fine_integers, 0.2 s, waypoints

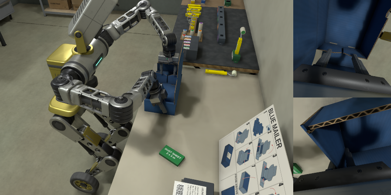R 453 -24 811, 40 1 -91, -2 100 0, 19. L 423 222 866, 1 0 -100, -100 -2 -1, 65. Base. Camera 579 -882 1658, -19 72 -66, 97 24 -1
45330,-2445,81125,-221,27248,107,1881,42316,22192,86580,-22382,22015,-100,6465,0,0,0

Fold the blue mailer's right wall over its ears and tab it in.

45600,-2709,80222,-156,27192,-172,1514,42257,22361,85767,-22339,22074,-4,6499,-1,-3,1
